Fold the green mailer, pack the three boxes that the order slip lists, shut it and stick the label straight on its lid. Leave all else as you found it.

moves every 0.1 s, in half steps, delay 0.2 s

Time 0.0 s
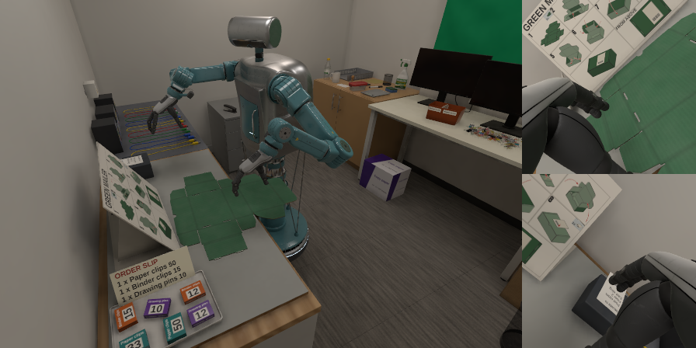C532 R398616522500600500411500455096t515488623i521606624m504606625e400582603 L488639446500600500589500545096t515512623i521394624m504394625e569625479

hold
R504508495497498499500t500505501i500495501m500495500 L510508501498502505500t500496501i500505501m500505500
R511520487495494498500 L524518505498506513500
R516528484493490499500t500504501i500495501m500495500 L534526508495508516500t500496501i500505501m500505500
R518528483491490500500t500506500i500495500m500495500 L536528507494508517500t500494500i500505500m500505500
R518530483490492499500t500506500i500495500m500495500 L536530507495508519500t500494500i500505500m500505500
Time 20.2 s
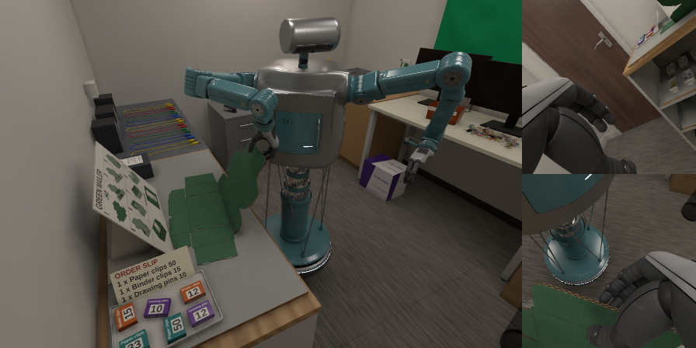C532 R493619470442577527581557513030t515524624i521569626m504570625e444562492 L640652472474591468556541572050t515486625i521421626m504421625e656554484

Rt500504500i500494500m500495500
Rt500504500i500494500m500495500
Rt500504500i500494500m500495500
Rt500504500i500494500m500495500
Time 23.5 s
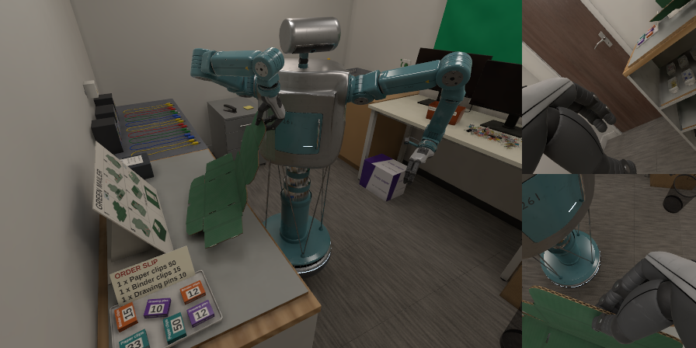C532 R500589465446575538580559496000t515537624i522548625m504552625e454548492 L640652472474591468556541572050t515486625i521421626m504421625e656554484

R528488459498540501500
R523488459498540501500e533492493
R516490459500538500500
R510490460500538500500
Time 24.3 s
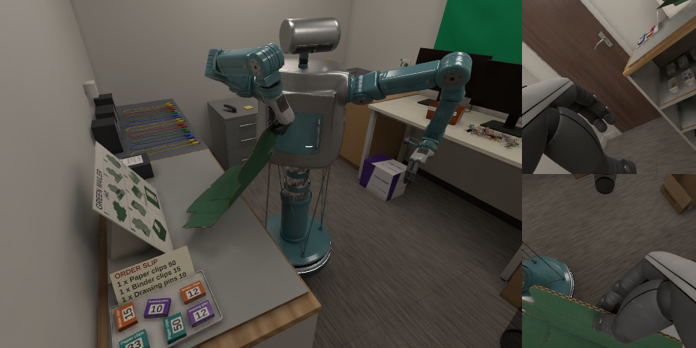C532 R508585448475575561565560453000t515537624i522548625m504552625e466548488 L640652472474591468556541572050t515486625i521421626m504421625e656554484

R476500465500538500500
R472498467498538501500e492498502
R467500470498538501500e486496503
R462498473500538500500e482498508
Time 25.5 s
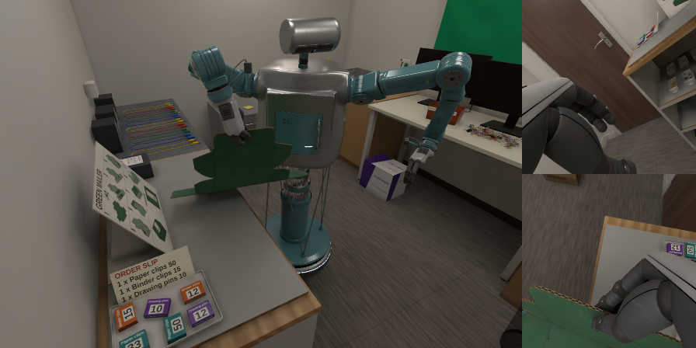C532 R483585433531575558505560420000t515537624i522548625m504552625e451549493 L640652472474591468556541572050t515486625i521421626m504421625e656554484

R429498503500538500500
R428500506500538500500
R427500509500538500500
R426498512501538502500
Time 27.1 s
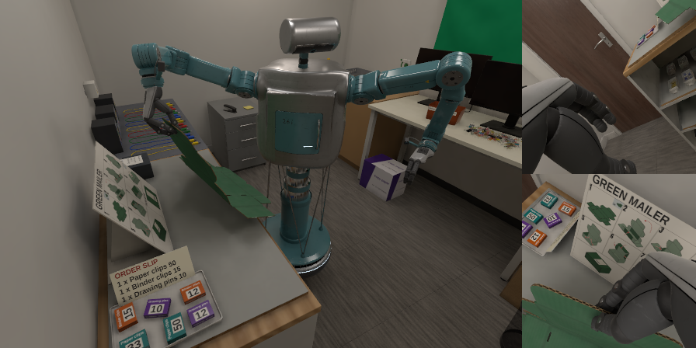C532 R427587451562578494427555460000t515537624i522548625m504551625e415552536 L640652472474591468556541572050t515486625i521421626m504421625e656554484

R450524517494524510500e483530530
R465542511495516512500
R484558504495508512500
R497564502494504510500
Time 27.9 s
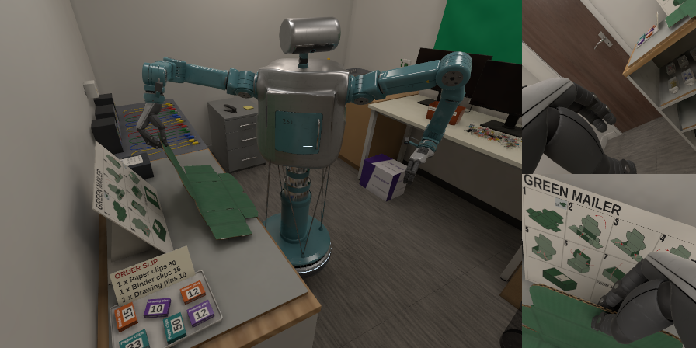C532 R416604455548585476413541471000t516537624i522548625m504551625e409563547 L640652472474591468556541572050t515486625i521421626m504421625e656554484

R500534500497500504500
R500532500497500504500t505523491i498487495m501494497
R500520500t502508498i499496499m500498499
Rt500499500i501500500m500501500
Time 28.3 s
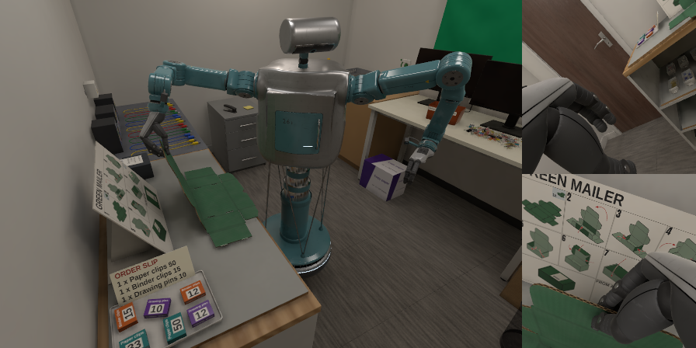C532 R416611455545586475412537470000t516537624i521549625m504551625e408566548 L640652472474591468556541572050t515486625i521421626m504421625e656554484

Rt500499500i501501501m500502500
Rt500499499i501502501m500502500
Rt500499499i500503501m500503500
Rt500495499i500507500m500506500
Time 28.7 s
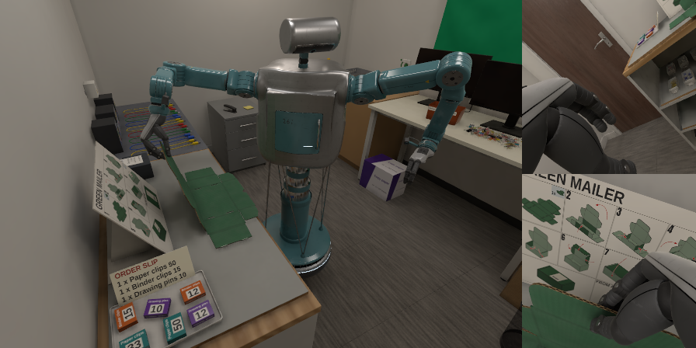C532 R416612455545586475412537471002t515534624i521550626m504553625e408566548 L640652472474591468556541572050t515486625i521421626m504421625e656554484

Rt500490500i500515500m500511500
Rt500488500i500518499m500514500
Rt500493501i500513500
Rt500498501
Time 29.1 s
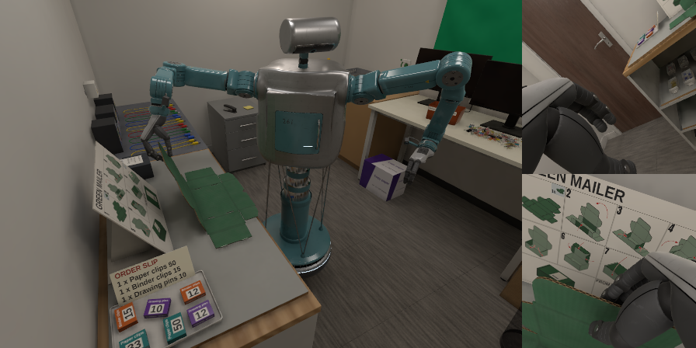C532 R416613455545586475412537470023t515526624i522564626m504564625e408566548 L640652472474591468556541572050t515486625i521421626m504421625e656554484

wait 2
Rt500501500
R500496500
R494480497
R488460495
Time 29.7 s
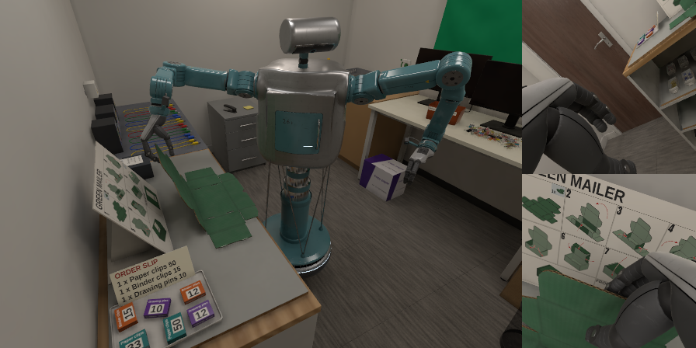C532 R416612455545586475412537470031t515524625i522569626m504570625e408566548 L640652472474591468556541572050t515486625i521421626m504421625e656554484

R484450493
R486452492
R493472495
R497490499
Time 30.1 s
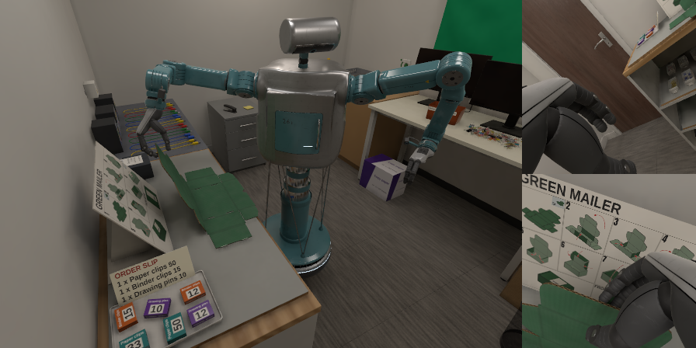C532 R413604454545586475412537470030t515524625i522569626m504570625e409563546 L640652472474591468556541572050t515486625i521421626m504421625e656554484

hold
hold
hold
hold
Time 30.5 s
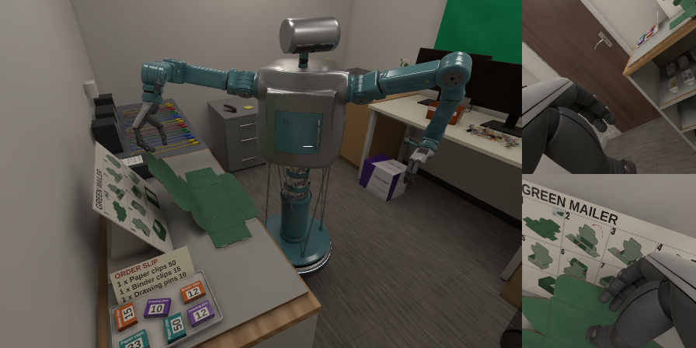C532 R413602453545586475412537470030t515524625i522569626m504570625e409563546 L640652472474591468556541572050t515486625i521421626m504421625e656554484

hold
B500501498
B500503492
B501506482
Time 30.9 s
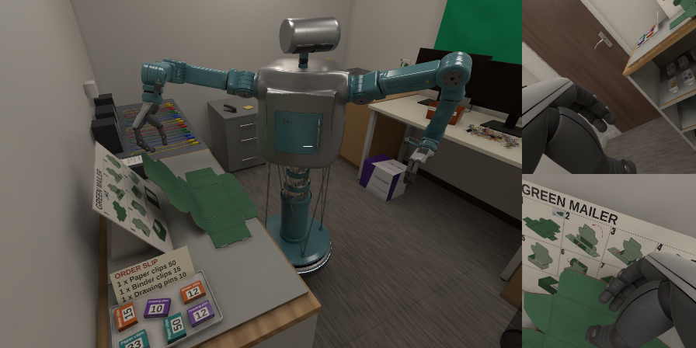C532 R413602454545586475412537471030t515524625i522569626m504570625e409563546 L640652472474591468556541572050t515486625i521421626m504421625e656554483

B502509472
B502513462
B503516454
B503518446
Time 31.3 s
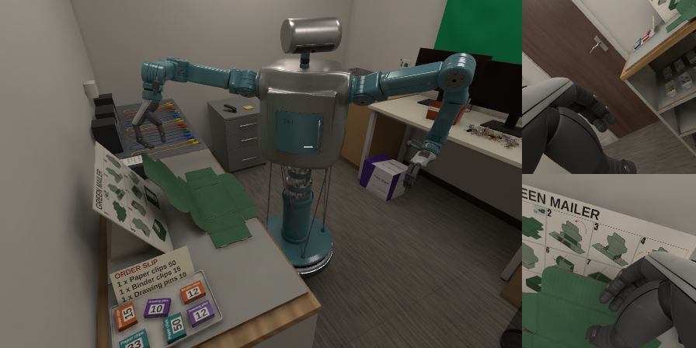C532 R408602463542586471410537478030t515524625i522569626m504570625e412563556 L636652463471591470562541567050t515486625i521421626m504421625e653554473

B504520439
B504522433
B505523429
B505524426
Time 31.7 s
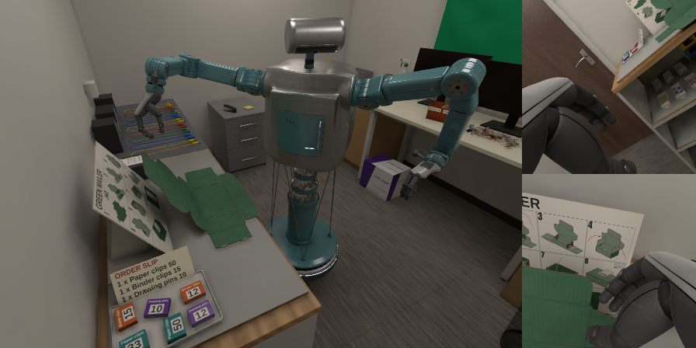C532 R401602487536586464407537495030t515524625i522569626m504570625e422563577 L625652443466591476573541554050t515486625i521421626m504421625e643554451

B505526423
B505526422
B506525423
B506525425
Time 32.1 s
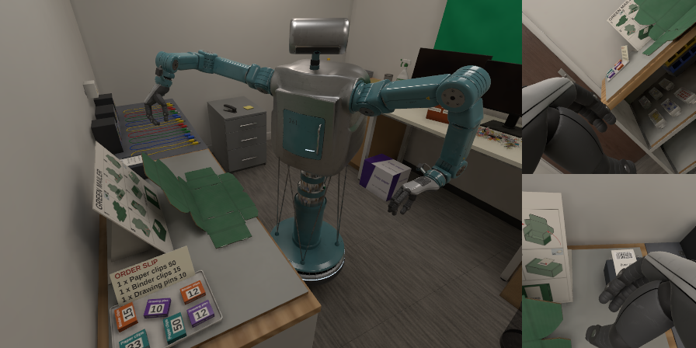C532 R398602517527586456409537517030t515524625i522569626m504570625e440563600 L606652422461591485584541535050t515486625i521421626m504421625e625554425

B505524428
B504522432
B504520438
B503518445
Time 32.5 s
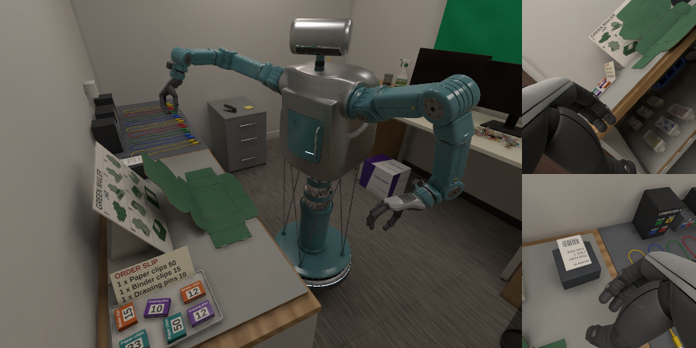C532 R403602546516586451415537537030t515524625i522569626m504570625e462563617 L583652407459591494590541515050t515486625i521421626m504421625e603554405

B503516452
B502513461
B502510470
B501507479
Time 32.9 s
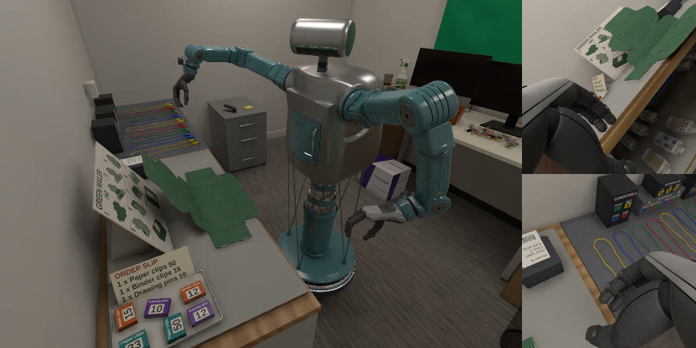C532 R409602565508586449422537550030t515524625i522569626m504570625e479563626 L567652400459591500591541501050t515486625i521421626m504421625e585554395

B501504489
hold
hold
hold
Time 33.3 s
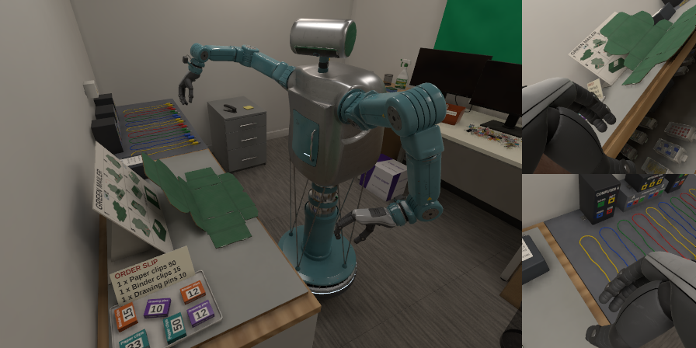C532 R411602570506586449424537553030t515524625i522569626m504570625e483563628 L562652398459591502591541498050t515486625i521421626m504421625e580554393

hold
hold
L499502503
L498508508504500500500
L494518522509502500500
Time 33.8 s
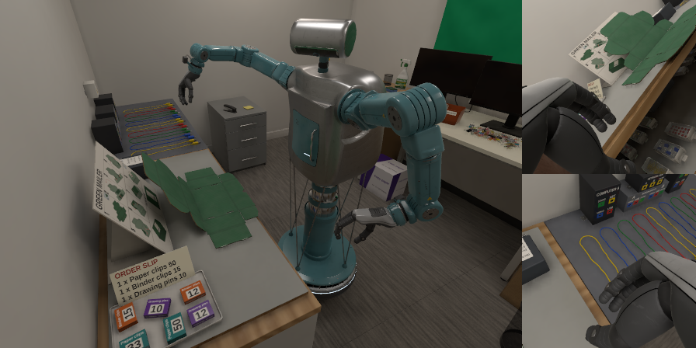C532 R411602570506586449424537553030t515524625i522569626m504570625e483563628 L562652398459591502591541498050t515486625i521421626m504421625e581554393

L488530539513504499500e524520493
L481540556520506498500e537526493
L471544571522508499500e546536492
L463546585525512500500e543546492
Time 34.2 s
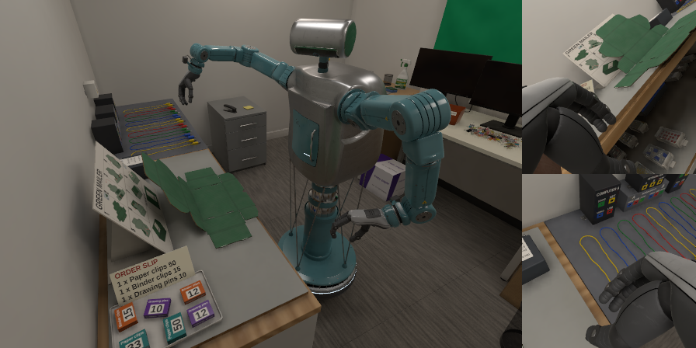C532 R411602570506586449424537553030t515524625i522569626m504570625e483563628 L559658407459591512591541500050t515486625i521421626m504421625e585558391

L454542594526516501500e552556494
L446536599523518503500e559566499
L434526599519518505500e561572502
L427516594515520506500e560578510
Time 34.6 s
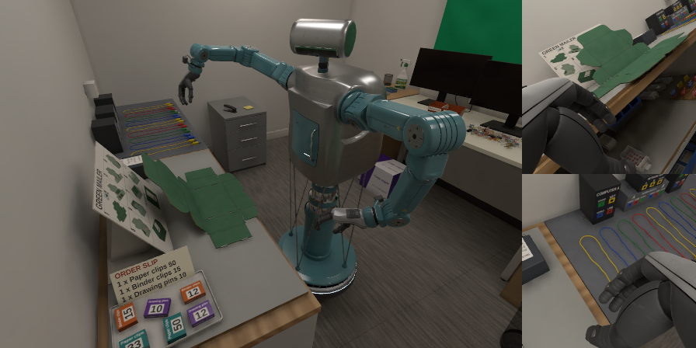C532 R411602570506586449424537553030t515524625i522569626m504570625e483563628 L550667427461586532591542497050t515486625i521421626m504421625e597570390

L423504583507518508500
L417494565499516510500
L415486545492512511500e553590532
L416480522487504510500e549592542
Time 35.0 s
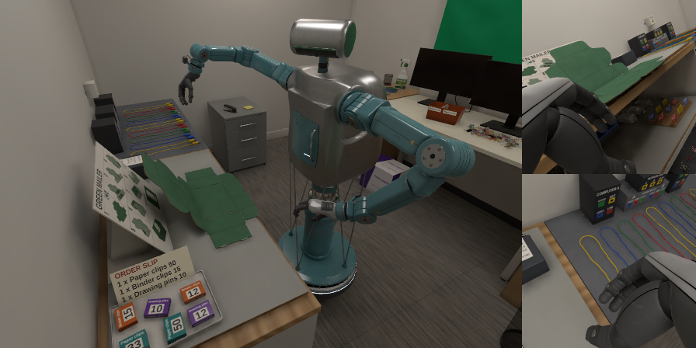C532 R411602570506586449424537553030t515524625i522569626m504570625e483563628 L533669445461582542587547488050t515486625i521421626m504421625e609587394

L422478496482496505500e544588546
L426474475480490505500e533586550
L436474456478482501500e528582553
L451474445479478500500e521574554
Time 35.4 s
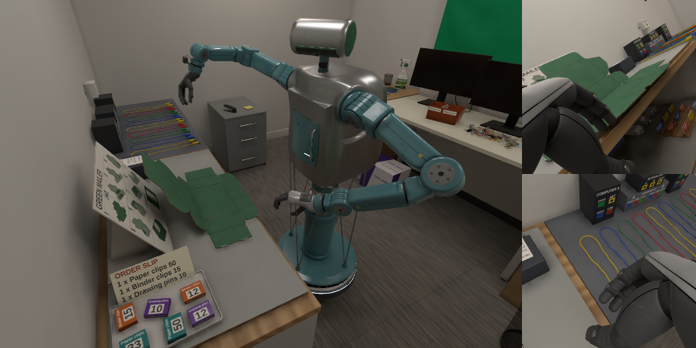C532 R411602570506586449424537553030t515524625i522569626m504570625e483563628 L516665445457585531585550483050t515486625i521421626m504421625e618606403

L465478435480474497500e517568555
L478480432484472495500e512560553
L489482435487472493500e508552551
L497486442490474494500e504544544
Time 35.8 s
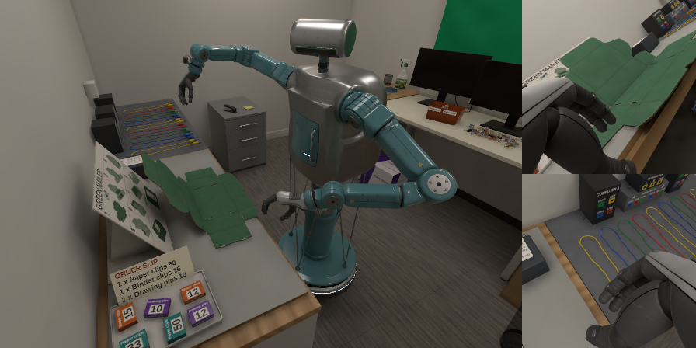C532 R411602570506586449424537553030t515524625i522569626m504570625e483563628 L508660431455588511588546492050t515486625i521421626m504421625e621621414

L501492453493478495500e502534536
L504494466495484496500e500524525
L503496480496490497500
hold
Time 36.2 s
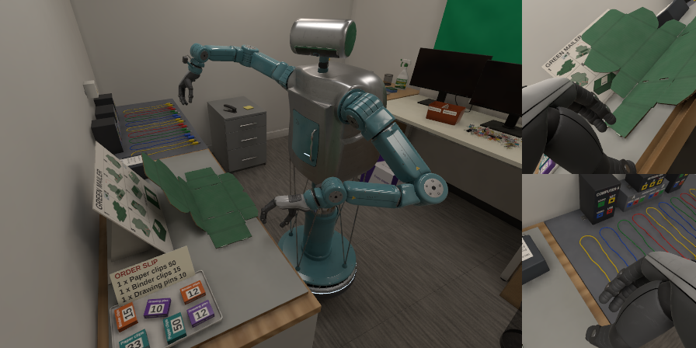C532 R411602570506586449424537553030t515524625i522569626m504570625e483563628 L508657420457590499590543504050t515486625i521421626m504421625e622628421

hold
L500500500
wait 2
R499500498501498502500
R497500490504492503500
R495500480509484504500
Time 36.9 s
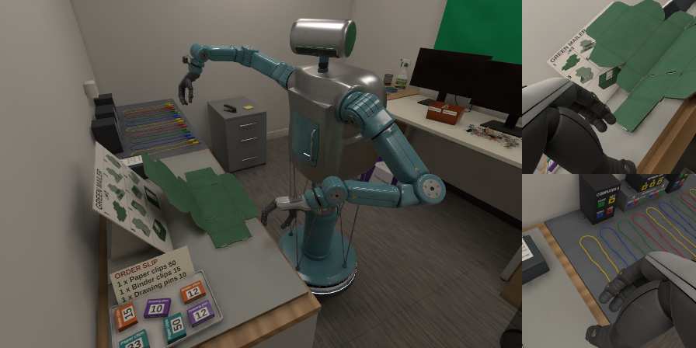C532 R411602570506586449424537553030t515524625i522569626m504570625e483563628 L508657419458591497591542505050t515486625i521421626m504421625e622629422

R491502468515474506500e477496476
R491504455520464507500e471500468
R490510441523454508500e463504459
R491514427525444511500e459506452
